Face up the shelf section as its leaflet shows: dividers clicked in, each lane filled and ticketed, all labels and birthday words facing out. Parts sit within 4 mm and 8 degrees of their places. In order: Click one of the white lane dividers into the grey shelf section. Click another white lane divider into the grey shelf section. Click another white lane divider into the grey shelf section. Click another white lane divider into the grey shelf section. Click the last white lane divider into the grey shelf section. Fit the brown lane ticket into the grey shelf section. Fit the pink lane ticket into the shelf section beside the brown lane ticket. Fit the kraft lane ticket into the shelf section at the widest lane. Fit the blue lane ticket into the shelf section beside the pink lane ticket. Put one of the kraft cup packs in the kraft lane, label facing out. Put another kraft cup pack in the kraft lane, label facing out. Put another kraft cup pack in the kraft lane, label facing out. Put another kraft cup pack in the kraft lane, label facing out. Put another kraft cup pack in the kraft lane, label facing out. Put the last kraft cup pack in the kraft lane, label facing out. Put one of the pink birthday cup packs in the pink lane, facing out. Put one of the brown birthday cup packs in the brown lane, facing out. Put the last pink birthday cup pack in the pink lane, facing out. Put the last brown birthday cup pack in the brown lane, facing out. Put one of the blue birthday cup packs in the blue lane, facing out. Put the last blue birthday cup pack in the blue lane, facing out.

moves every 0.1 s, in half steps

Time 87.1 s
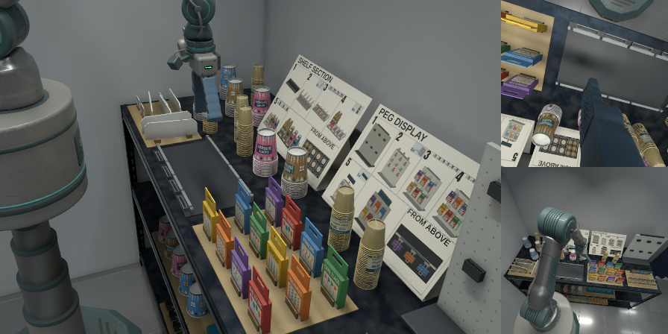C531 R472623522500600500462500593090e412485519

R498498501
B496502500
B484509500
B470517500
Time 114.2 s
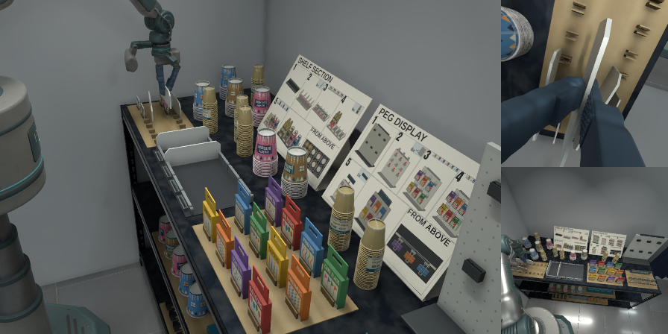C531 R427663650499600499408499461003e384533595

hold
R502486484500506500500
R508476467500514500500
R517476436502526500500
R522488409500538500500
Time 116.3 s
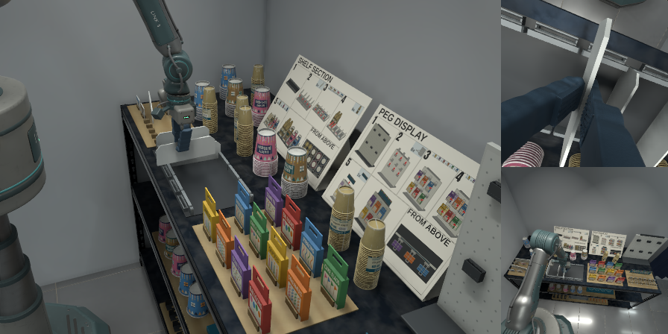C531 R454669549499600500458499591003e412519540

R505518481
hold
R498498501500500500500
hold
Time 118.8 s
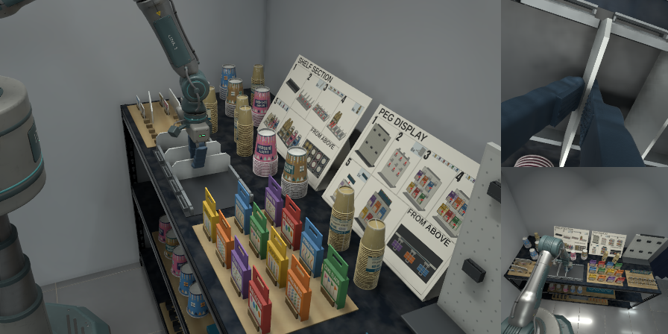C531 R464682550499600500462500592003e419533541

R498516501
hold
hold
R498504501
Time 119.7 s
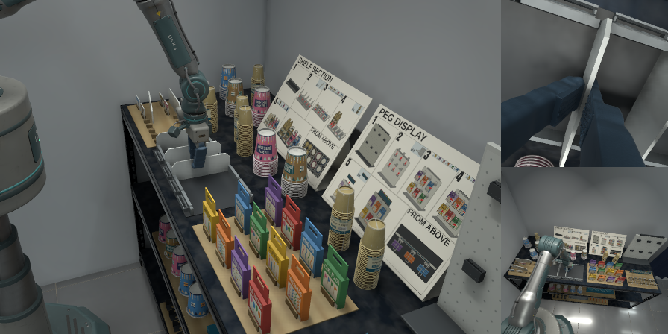C531 R464682550499600500462500592003e419533541

R498492501500500500507
hold
hold
R498490500
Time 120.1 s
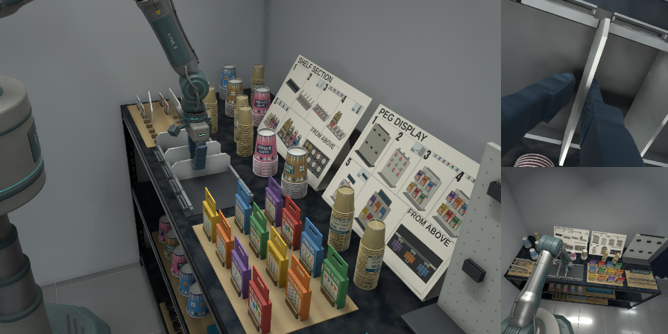C531 R464681550499600500462500592013e419532541

R498476501
R497452505
R494430507
R488430518500492500500
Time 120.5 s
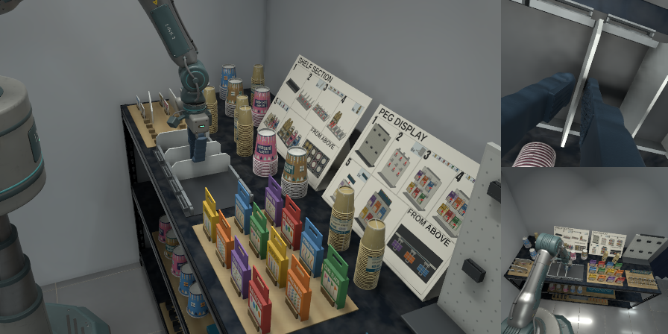C531 R464673551500600500462500592013e416526541

R479450538500484500500
R463476567500474500500
R453488594500464500500
R441496609500456500500
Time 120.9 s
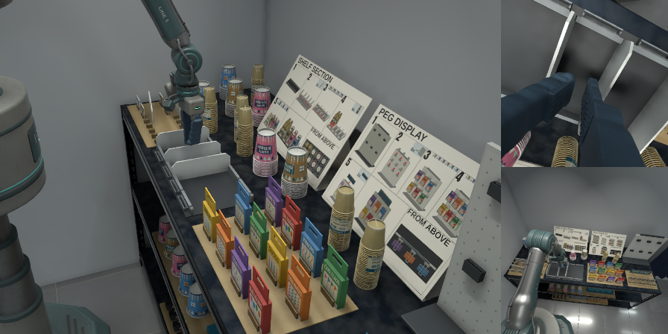C531 R458666563500600500447500584013e410520549

R437498615500454500500
R437498615500454500500
R440496613500454500500
R440496613502454500500
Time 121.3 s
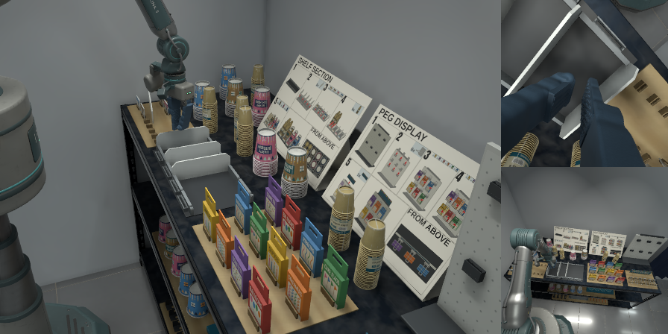C531 R446666587500600499422501563013e402519564

R439498615502454500500
R437498615502454500500
R438498613502452500500
R440498613501454502500
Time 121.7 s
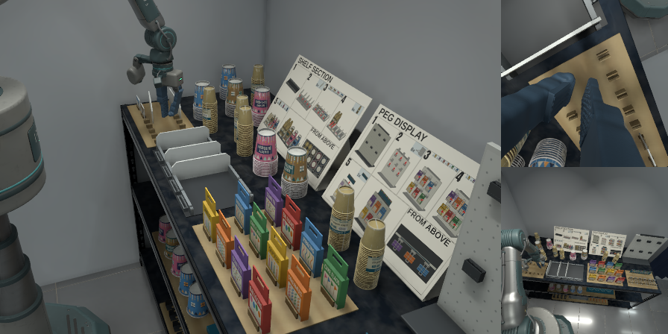C531 R434666611501600500406501534013e393520578

R440498613501454502500
R440498613502454500500
R440498611502454500500
R443498608502456500500
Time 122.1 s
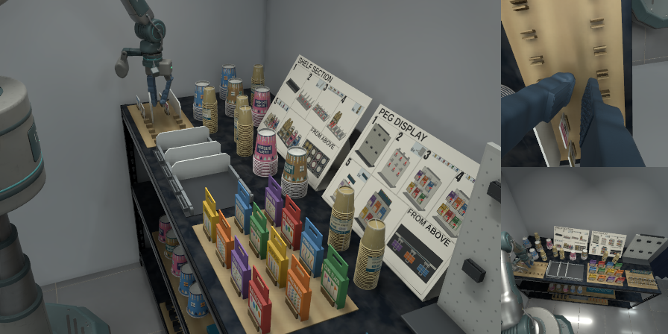C531 R422666635500600500400500501013e384525591

R447498600502460500500
R456506580502466500500
R471514553502476500500
R483516527502488500500
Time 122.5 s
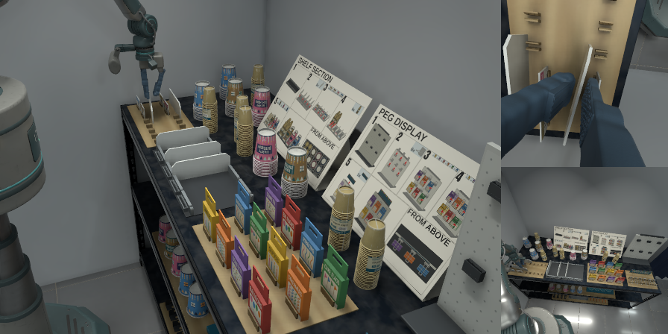C531 R413668652500600500403500477013e377532599

hold
hold
R499496498
hold
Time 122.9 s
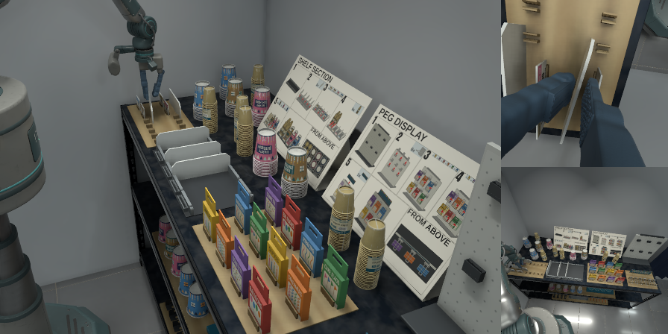C531 R412669654500600500403500476013e377533600

R497502503
R496510509
R493524521
R490540533
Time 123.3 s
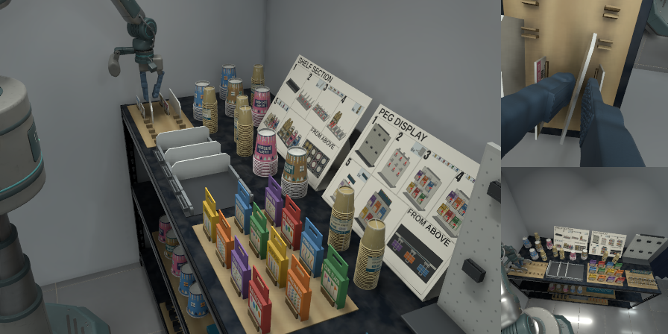C531 R411672656500600500403500476013e376536602

R490546533500498500500
R492540525
R497524514
R501512506
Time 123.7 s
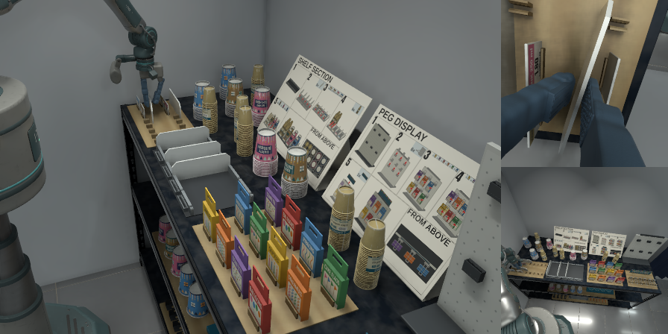C531 R410680662500600500403500475013e376546605

R504502501
hold
R500498498
hold
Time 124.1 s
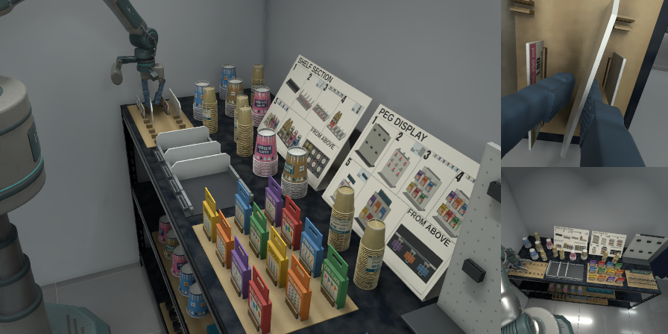C531 R411681662500600500403500475013e376547606

R499498498500500500487
hold
hold
hold
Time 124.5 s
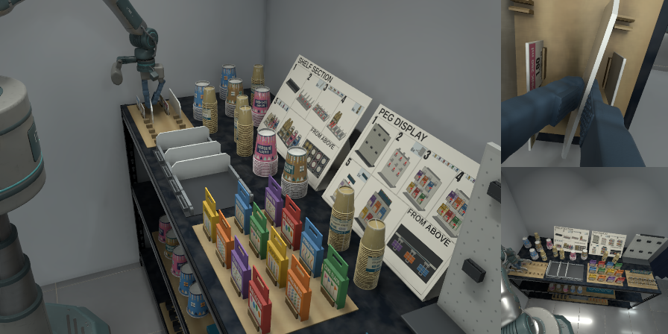C531 R411681662500600500403500475003e376547606

hold
hold
R499488498
R499472498
R500448498
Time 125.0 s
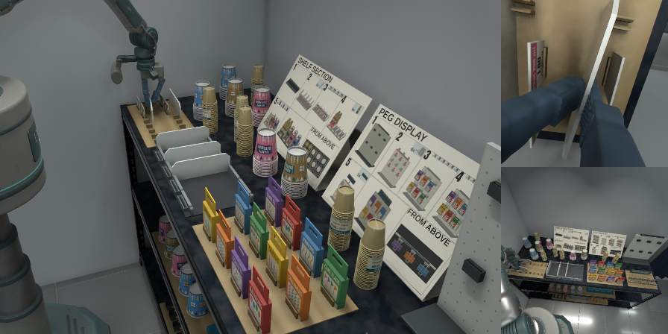C531 R411679662500600500403500475003e376546605

R500422498
R499418498
R499432498
R499460496
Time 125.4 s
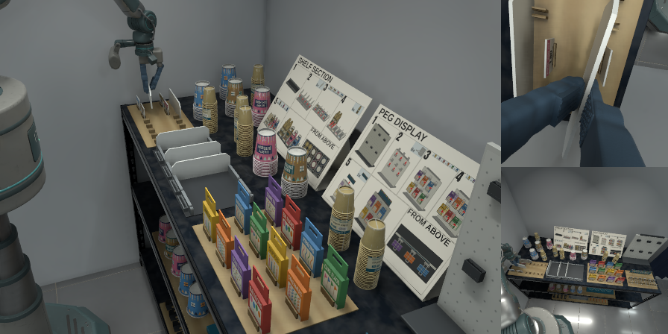C531 R411665662500600500403500475003e374535602

R500480498
hold
hold
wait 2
R499494496
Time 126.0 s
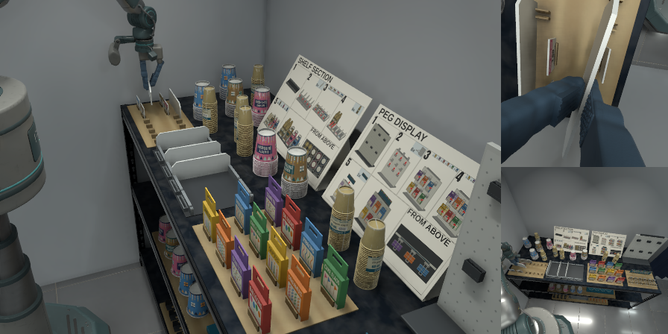C531 R411663662500600500403500475003e374534602

hold
hold
hold
R504486484500504500500
R512478468500510500500
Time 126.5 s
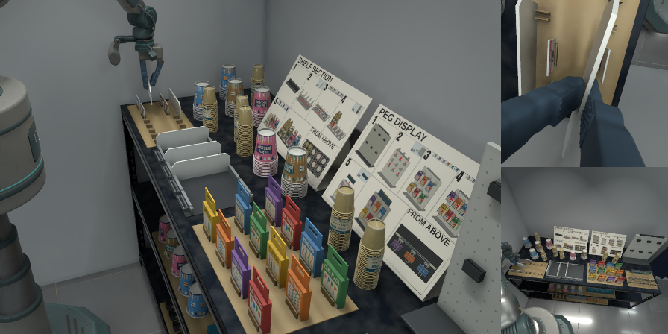C531 R411662661500600500403500476003e374533601

R523478440500518500500
R533488415500526500500
R542494395500530500500
R546496384500534500500
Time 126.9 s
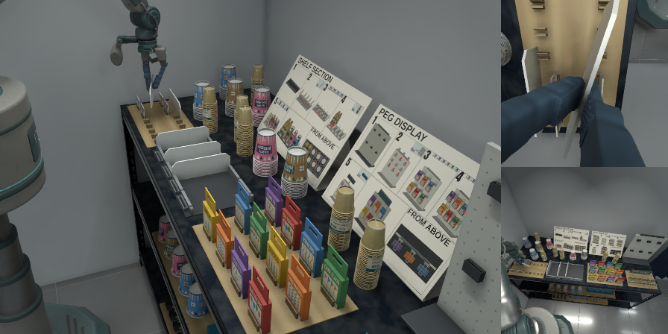C531 R418660646500600500400500492003e379524594

R547498380500536500500
R547496380498536500500
R547496382498536500500
R547496382498536500500
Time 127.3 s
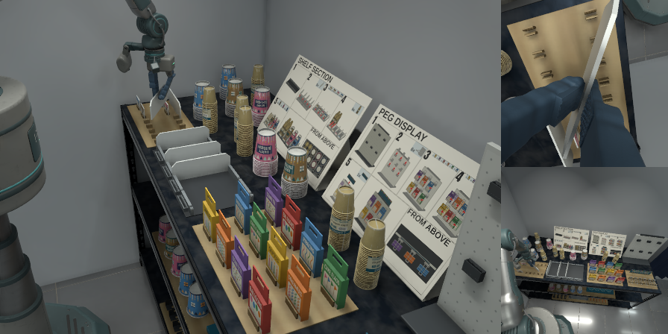C531 R427660622500600501402500517003e387518582

R547498382498536500500
R547498380498536500500
R549496380500536500500
R549496380500536500500
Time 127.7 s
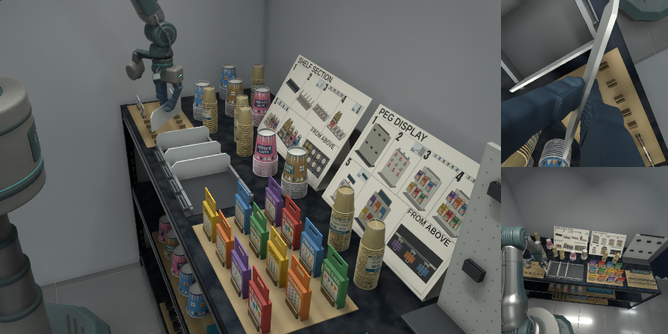C531 R437660598500600501409499542003e395514569

R547498382498536500500
R547498382499536498500
R547496382499534498500
R549496382498536500500
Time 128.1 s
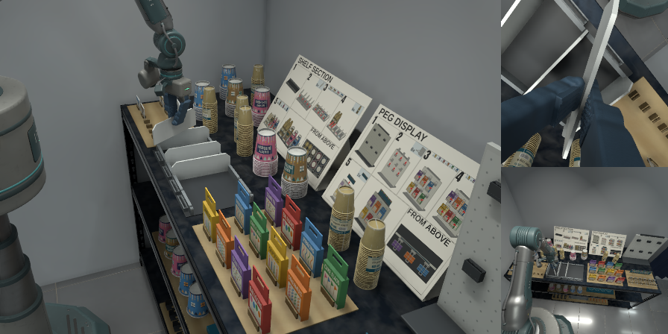C531 R447660574500600501423500564003e403512555

R547498382498536500500
R549500382498536500500
R549504382498536500500
R548512384498536500500
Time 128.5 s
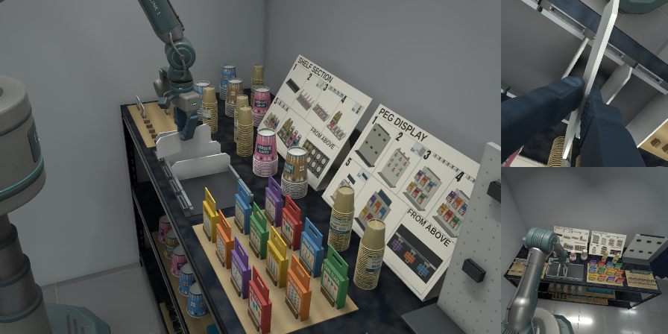C531 R457660550500600501442499581003e409514539

R545532391498532500500
R537550404499528498500
R527552432499520498500
R516538459499514498500
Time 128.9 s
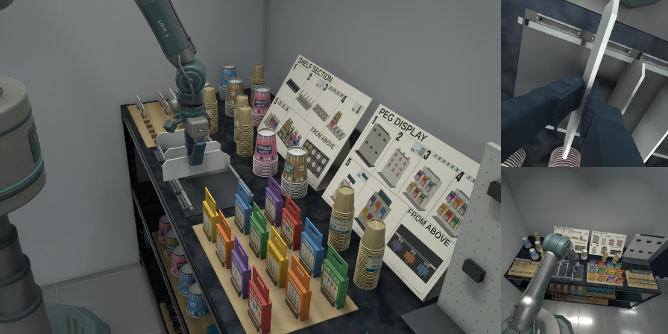C531 R465669530500600501459499591003e416522527

R506516483
R501504496
hold
hold
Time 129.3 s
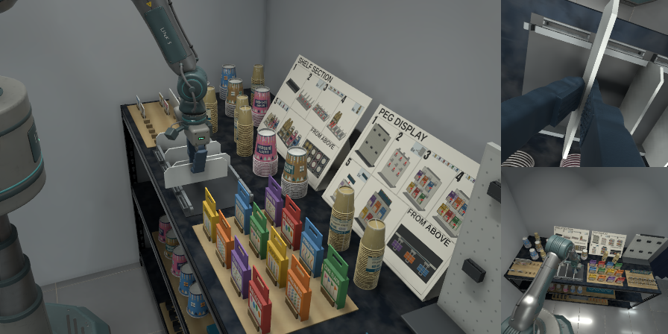C531 R466672528500600500462500592003e417524526

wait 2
R497496503
hold
R497498503
hold
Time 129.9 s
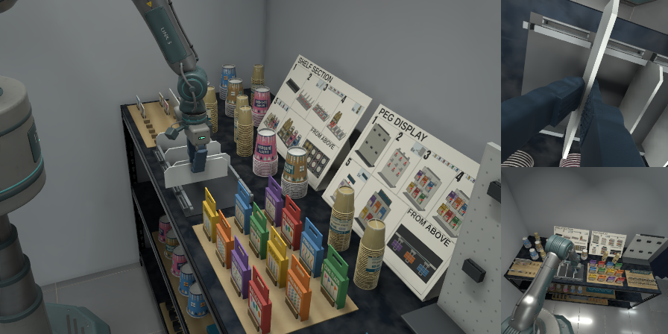C531 R466672528500600500462500592003e417524526

hold
R498496501
R505498505
R520504511
R533508516
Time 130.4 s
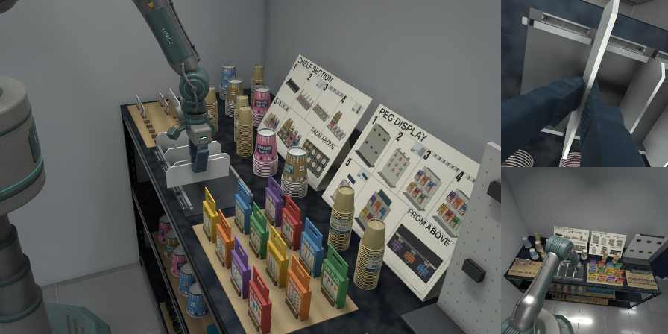C531 R468672529500600500462500592003e418526527

R540510520500500502500
R535508519
R520504511
R507504504
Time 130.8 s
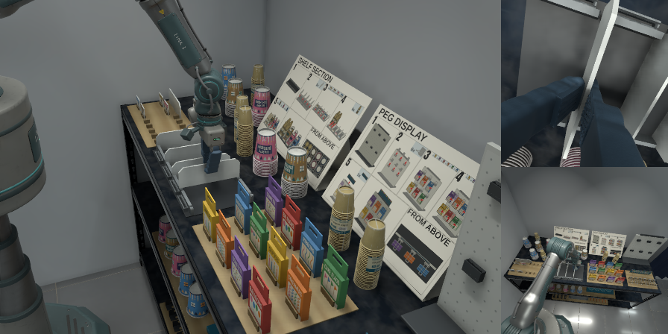C531 R475675532499600500462500592003e420532529

R501508502
R498518501
R498524501
R496526501
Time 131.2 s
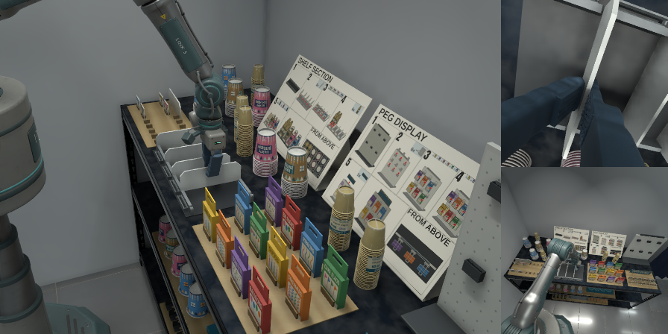C531 R476678532499600500462500592003e422535529

R498524501
R498518501
R498514501
R497516503
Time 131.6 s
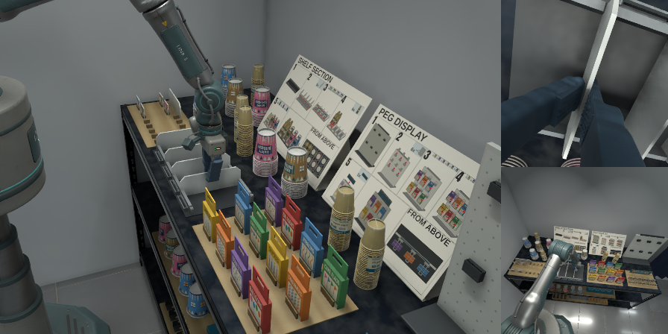C531 R476681532500600500462500592003e423537529

hold
hold
R497502503
R498492501
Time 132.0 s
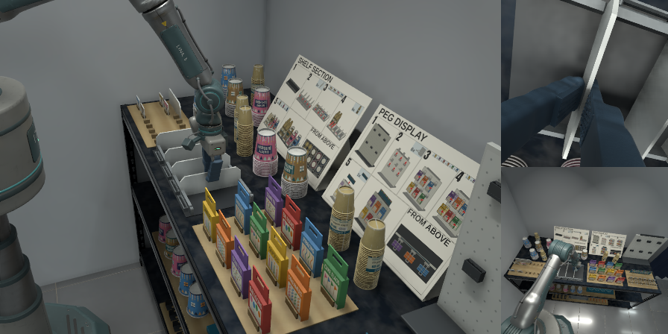C531 R476681532500600500462500592003e423538529

R498490501
hold
hold
R498490501500500500510
R498490501500500500507
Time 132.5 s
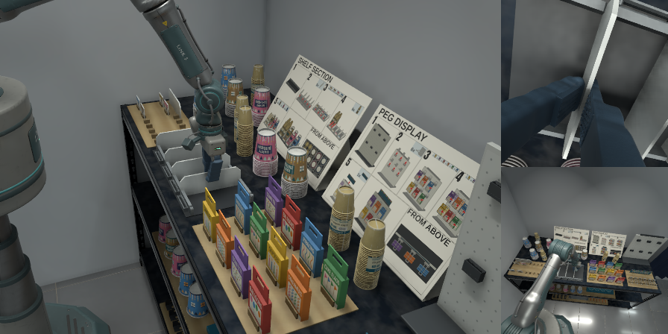C531 R476681532500600500462500592003e422537529

hold
R498492501
R498490501
R497476503
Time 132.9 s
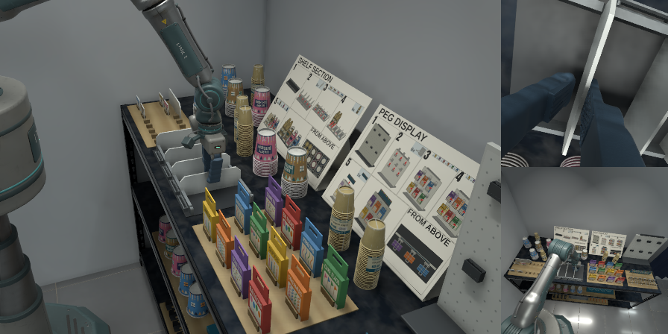C531 R476680532500600500462500592013e422536529

R495456505
R494434507
R491432519500494500500
R487450538500488500500
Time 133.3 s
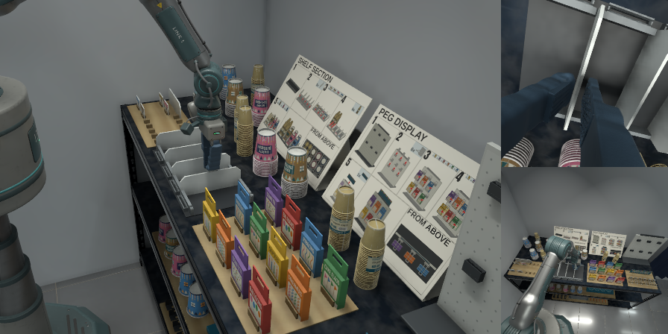C531 R475669534500600500461500592013e418527529

R476474566500478502500
R467490593500468500500
R461496610500462500500
R457498617500460500500
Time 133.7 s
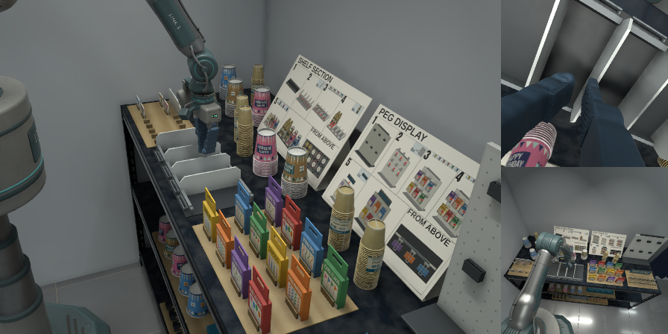C531 R470666551500600500443500582013e415524540

R459496620500458500500
R459496620502458500500
R459498618502458500500
R459498618502458500500
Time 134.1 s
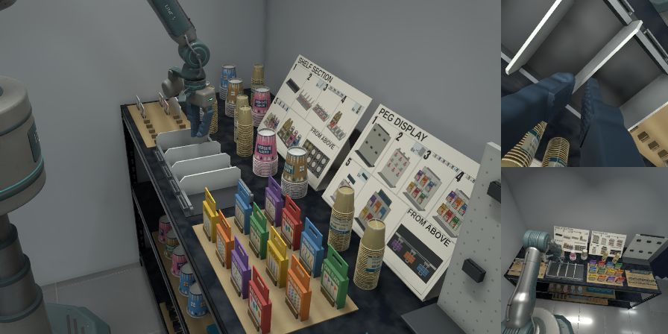C531 R462666575500600500421500562013e410523555

R459498620500458500500
R461496620500460500500
R459498618502460500500
R462498616502460500500
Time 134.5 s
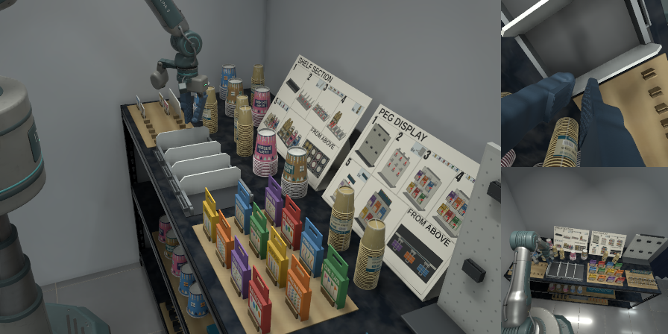C531 R454666600500600499407500536013e403526570

R460498616502458500500
R461498618502458500500
R459498618502458500500
R460498616502460500500
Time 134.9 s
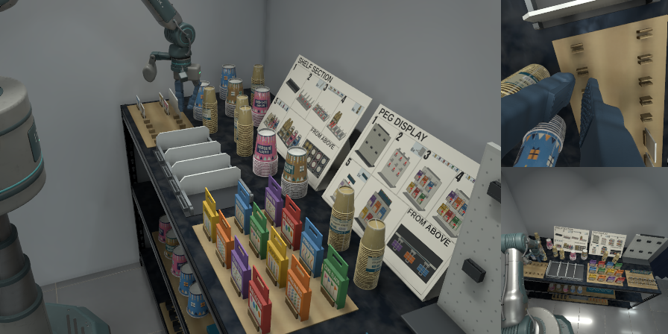C531 R446666625500600499400500507013e397531583

R462496616502460500500
R462496616502458500500
R463498612502460500500
R465500603502464499500
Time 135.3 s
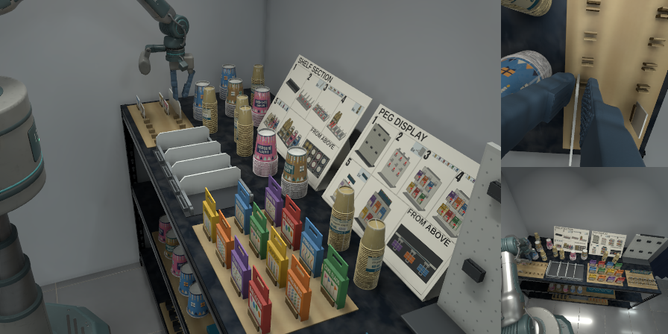C531 R439666649500600499402499478013e390541594

R472506582502472499500
R481514555500480500500
R490514526500490500500
R496508509502496500500
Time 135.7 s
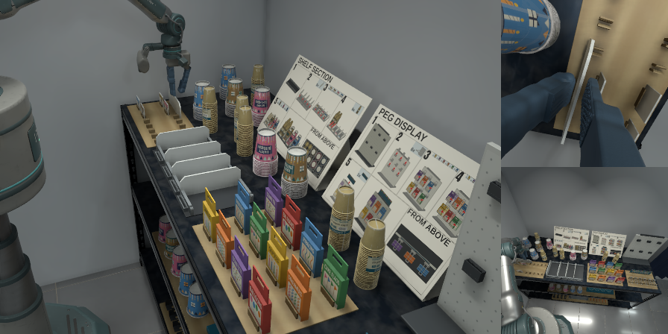C531 R435669662500600499407499463013e386551600

R498498500
hold
hold
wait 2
R499496494
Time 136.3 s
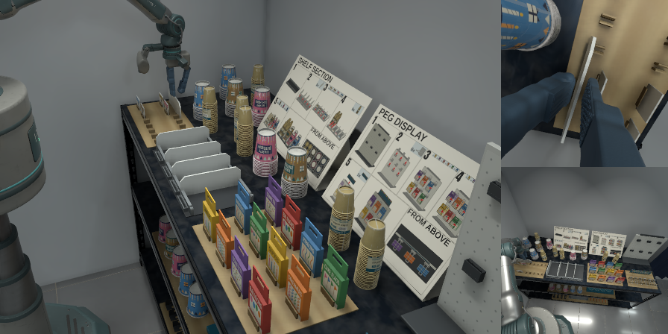C531 R435669663500600500407500463013e386550600

R500496492
hold
hold
hold
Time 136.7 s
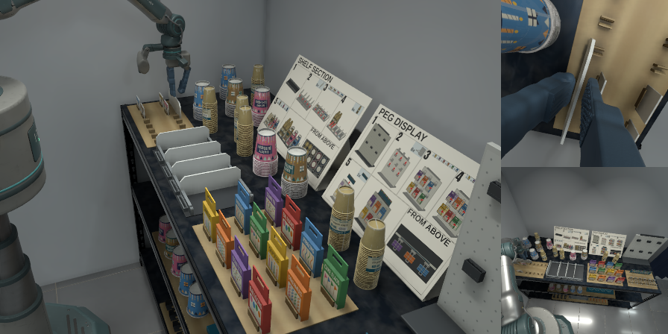C531 R435669662500600500407500463013e386550600

R495506505
R490516514500500498500
R486534525
R484544533
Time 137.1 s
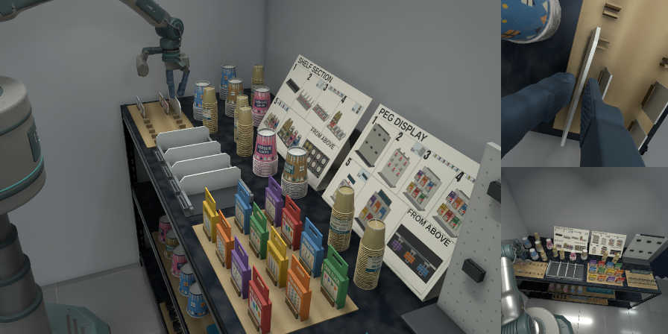C531 R433674666500600500407500463013e385555601

R483546527
R489532518
R498516508
R503506503
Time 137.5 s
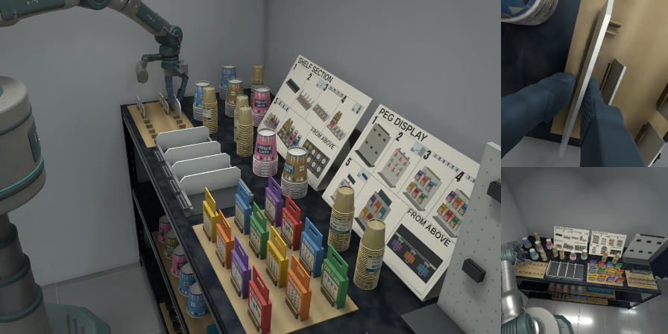C531 R432681670500600500407500463013e384565604

R504500501
hold
hold
R499496498500498500487
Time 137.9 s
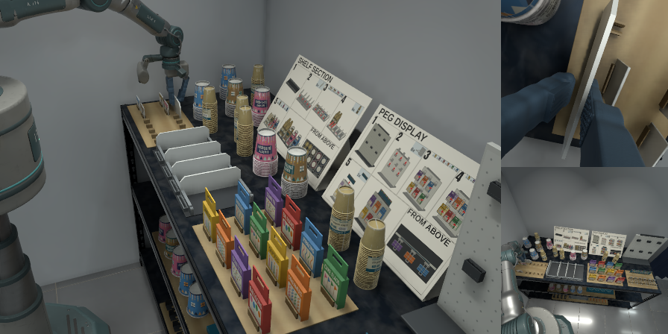C531 R432681670500600500407500463013e384567604

hold
R499496498500500500500
hold
hold
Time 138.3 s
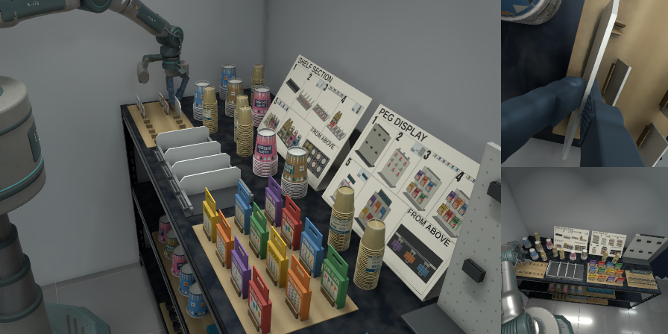C531 R432681670500600500407500463003e384567604

R497496495
R497494495
R499480496
R499462498
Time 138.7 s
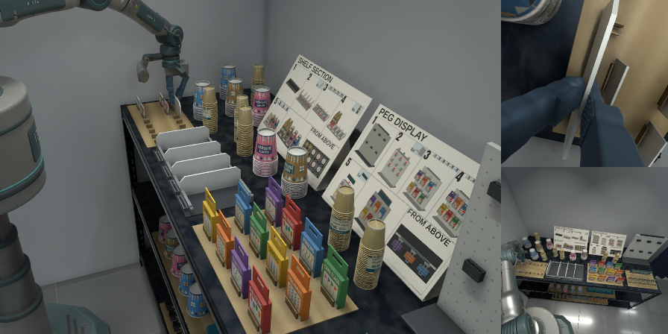C531 R432679670500600500407500463003e384566604

R499436498
R499418496
R499422496
R497444495
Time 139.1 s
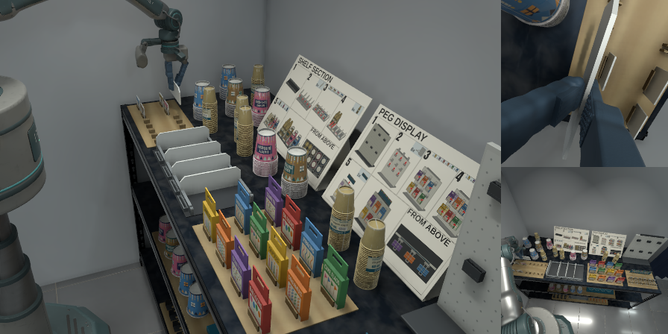C531 R432665670500600500407500462003e383554603

R497470497
hold
hold
hold
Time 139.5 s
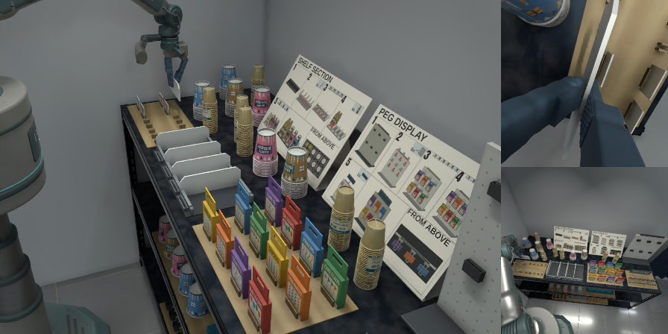C531 R432663670500600500407500463003e383552602

R502486482500504500500
R507476463500510500500
R517476430502518500500
R523488403500526500500
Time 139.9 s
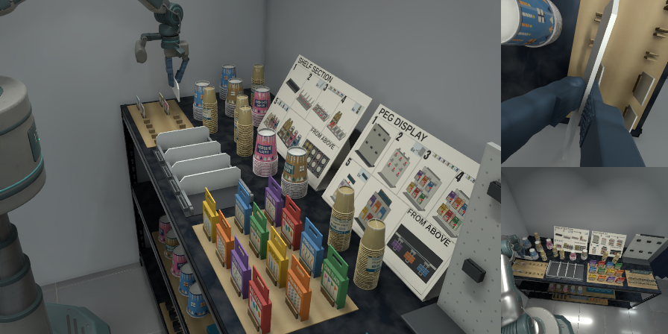C531 R435660661500600500404500471003e384544599

R530494382500532500500
R533496372500534500500
R532496368500534500500
R532496368498536501500
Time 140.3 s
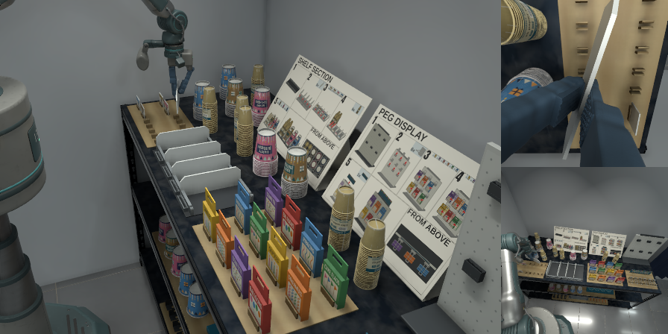C531 R441660636501600501400501495003e391530588

R531496370498536501500
R532496368498536500500
R532496368500536500500
R532496368500536500500
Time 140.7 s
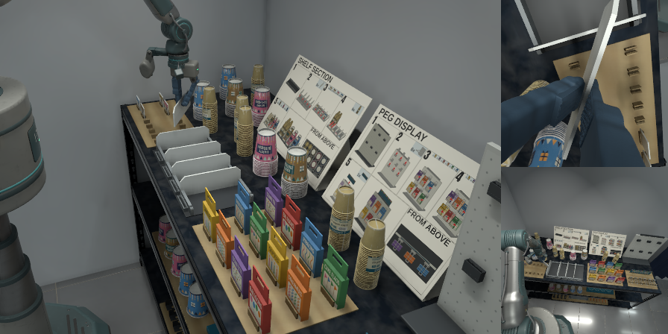C531 R448660609500600501402500521003e397522575

R534498368498536500500
R533496370498534500500
R533498370498534500500
R533496370498536500500
